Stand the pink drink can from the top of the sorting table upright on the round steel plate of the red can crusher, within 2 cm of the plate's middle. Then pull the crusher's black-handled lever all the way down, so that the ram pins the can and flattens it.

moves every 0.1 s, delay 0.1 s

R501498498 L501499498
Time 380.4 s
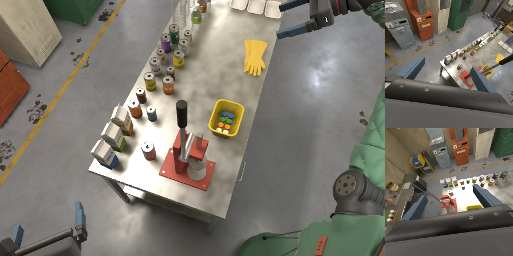C563 R559636402418555513522510597110e698684423 L426650276467557575592502539110e473721167

L502505501499500499500
R501499498 L503514505497501498500
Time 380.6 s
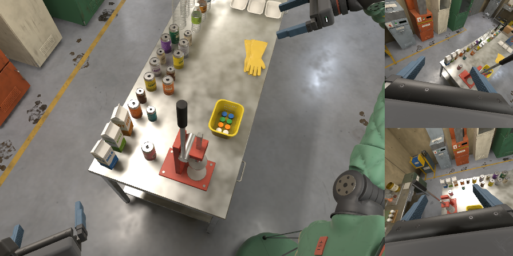C563 R559635402418555513522510597110e698684423 L427651277467557575592501539110e473722167

L503526511494501497500
L504537517491501497497
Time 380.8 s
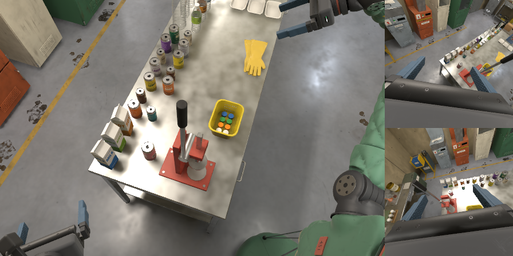C563 R559636402418555513522510597110e698684423 L427657279469561573592501539110e472723168

L505542520491501496500
L505545522491501496500
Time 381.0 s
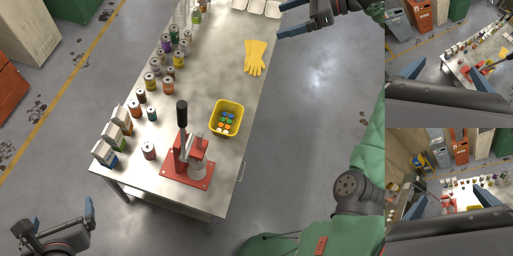C563 R559636402418555513522510597110e698684423 L428667284471567568593501538107e472725170

L505545522492502497500
R502498497 L505545522493502497500
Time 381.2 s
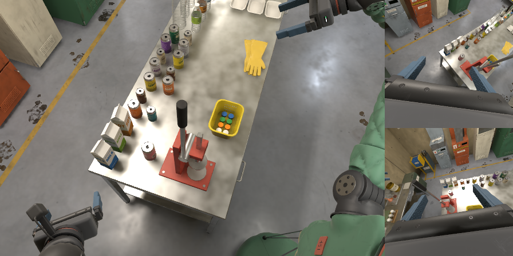C563 R558636403418555513522510597110e698684423 L429677290474572564593501537107e471729172

L505544522494501497500e496519518
L505543523495501498496e497521520
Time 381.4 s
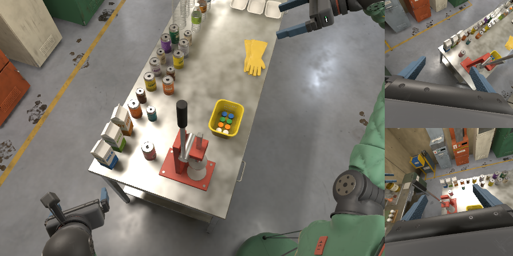C563 R559636402418555513522510597110e699684423 L430688295476576560593501536107e471733175

L506543524496501498500
L506544525497501498495
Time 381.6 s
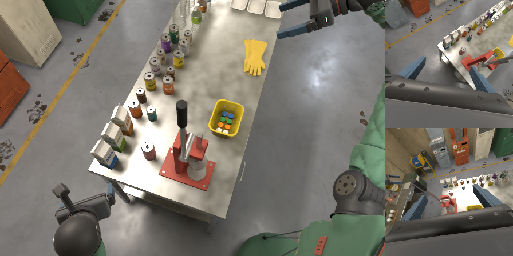C563 R559636402418555513522510597110e699684423 L431698301478578558594501535103e470737178

L505542525497501499500
L505543524498501499500
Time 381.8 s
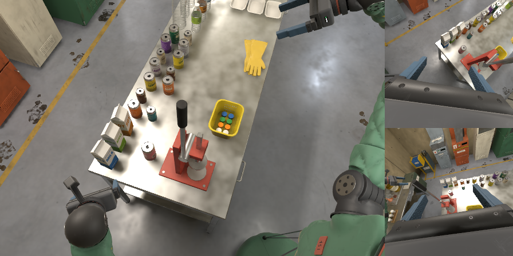C563 R559636402418555513522510597110e699684422 L432708307479580556594501534102e470742181

L506542524499501499500
L506544526500502500500
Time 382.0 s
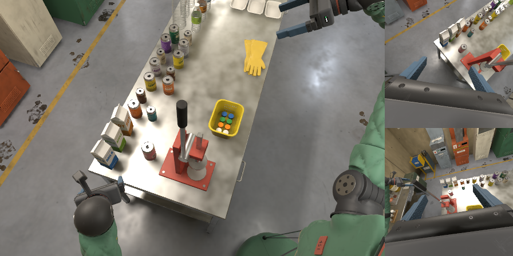C563 R559636402418555513522510597110e699684422 L433718313480581556594500533102e470746183

L506543526
L506543525501501500497
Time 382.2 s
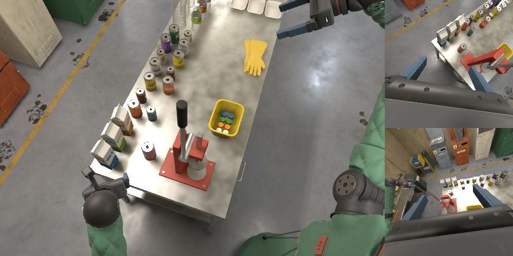C563 R559636402418555513522510597110e699684422 L434728319480581556595501532102e471752185

L507542525502501500500
L507543526503501501495
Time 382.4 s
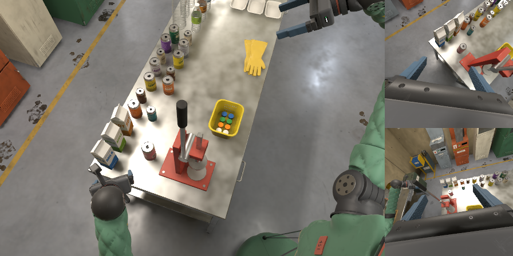C563 R559636402418555513522510597110e699684422 L435738325481580557595500531099e472757188

L507542525504501501500e506532516
L507541524504501501500e507532517
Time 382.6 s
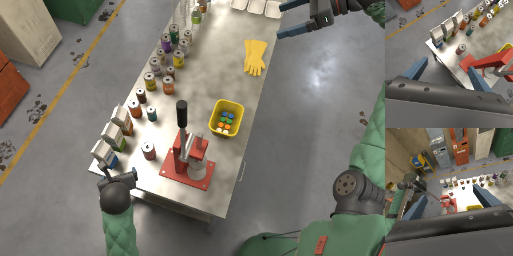C563 R559636402418555513522510597110e699684422 L437747331481578559595500531097e473764190

L508542525504501502500
L509542525505501502500
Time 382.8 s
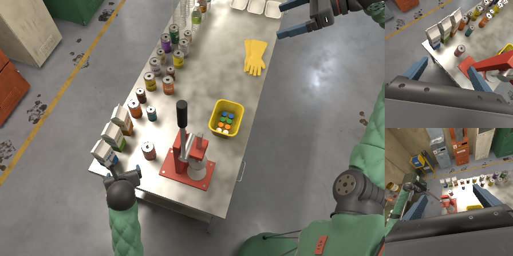C563 R559636402418555513522510597110e699683422 L438757337480576562595500530097e475770193

L509544525506501502500
L509542524507501502497
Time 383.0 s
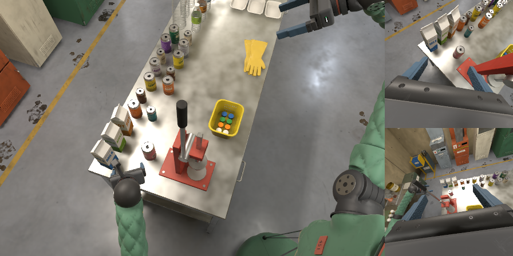C563 R559636402418555513522510597110e699683422 L440767343480573565596500529097e477777194

L510542523508501502500
L510542523508501502496
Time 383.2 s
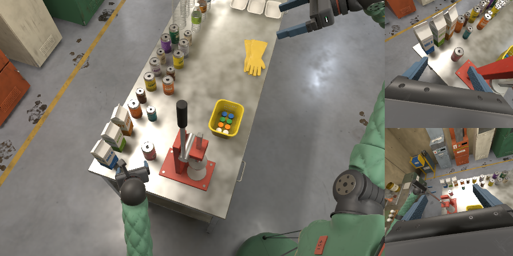C563 R559636402418555513522510597110e699683422 L442777349480569569596500528094e479785196

L511544523509502503500
L512542522509501503500
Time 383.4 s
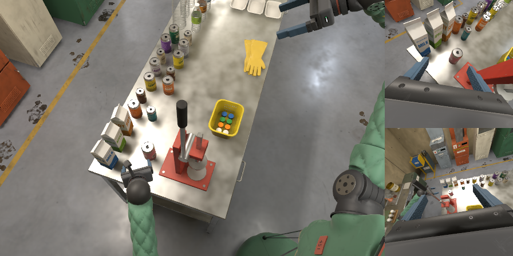C563 R559636402418555513522510597110e699683422 L444786354479564574596500527093e483792197

L513544522509501503500
L513542521510501503500
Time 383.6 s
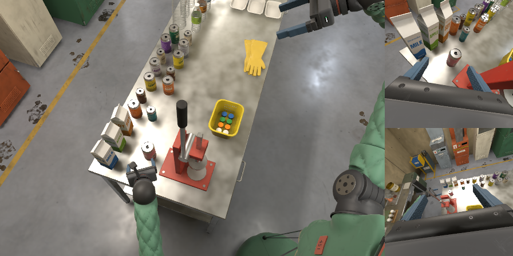C563 R559636402418555513522510597110e699683422 L447796359478559578596500526093e487800199

L514542520511501503500
L513539518511501503497
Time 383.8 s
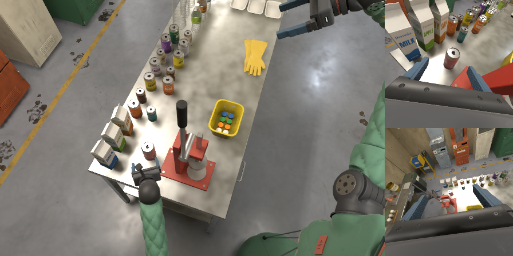C563 R559636402418555513522510597110e699683422 L450806364478552582597500526093e492809200

L511533514509501502500
L509523509507501502500
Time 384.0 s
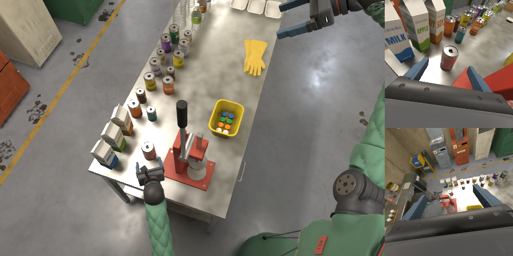C563 R559636402418555513522510597110e699683422 L452814368478546586597500525090e497815201

L505513505504501501500
L502504501502500500500
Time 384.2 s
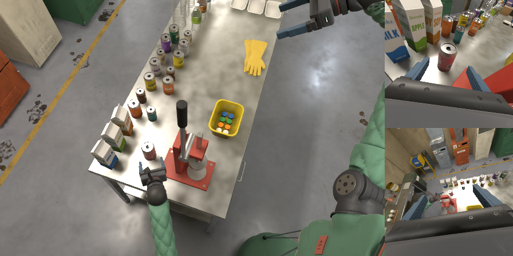C563 R559636402418555513522510597110e699683422 L453818369478543588597500524090e499818201

hold
hold
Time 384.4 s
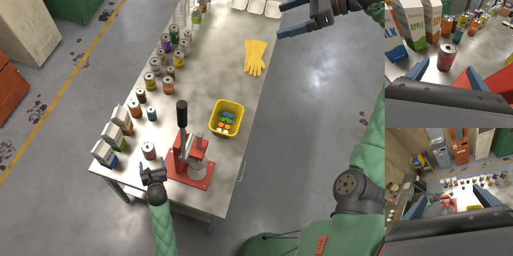C563 R559636402418555513522510597110e699683422 L454818369478542588597500524090e500818201

hold
hold
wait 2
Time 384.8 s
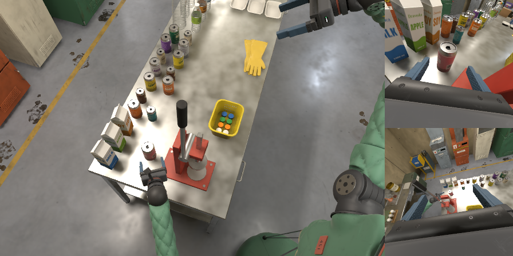C563 R559636402418555513522510597110e699683422 L453818369478542588597500524090e500818201

L501497498
L501496497
hold
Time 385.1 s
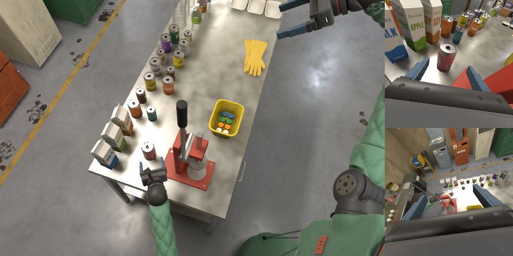C563 R559636402418555513522510597110e699683422 L454818369478542588597500524090e499818201

hold
hold
L499507505
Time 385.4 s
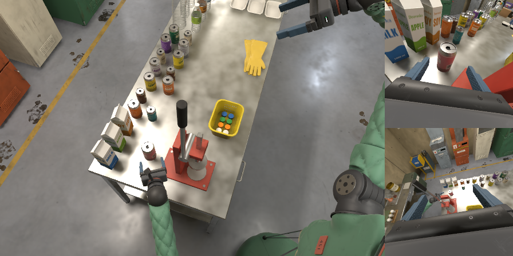C563 R559636402418555513522510597110e699683422 L454818369478542588597500524090e499818201

L496516513
L493525520
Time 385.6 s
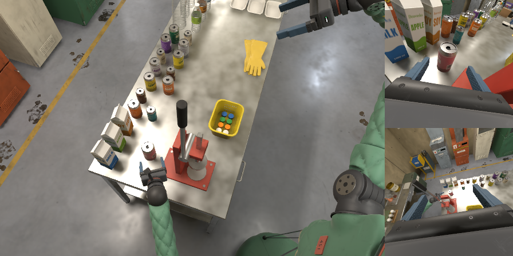C563 R559636402418555513522510597110e699683422 L453820371478542588597500524090e500819204

L492531525
L492531527
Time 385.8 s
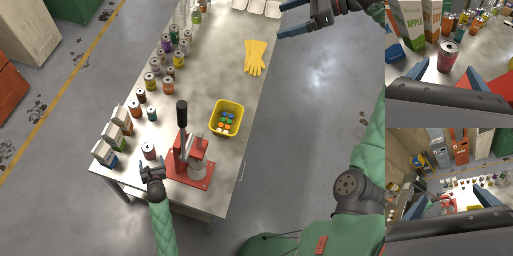C563 R559636402418555513522510597110e699683422 L451827376478542588597500524090e501819210

L492524526
L492518526
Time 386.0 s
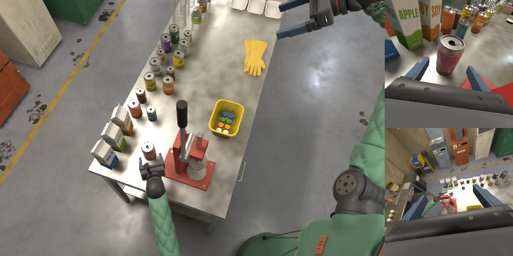C563 R559636403418555513522510597110e699683422 L449834383478542588597500524090e502819216

L494512523
L496507520
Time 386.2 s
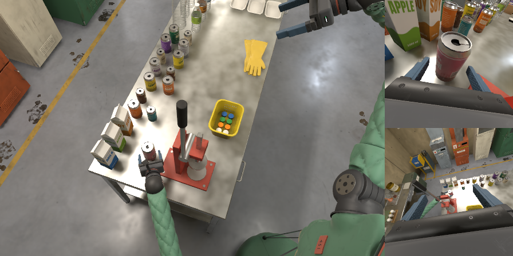C563 R559636402418555513522510597110e699683422 L447838389478542588597500524090e503818222

L497503516
L498500508
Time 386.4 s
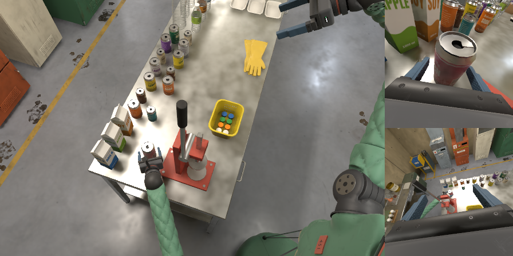C563 R559636402418555513522510597110e699683422 L446839393478542588597500524090e503816227

hold
hold
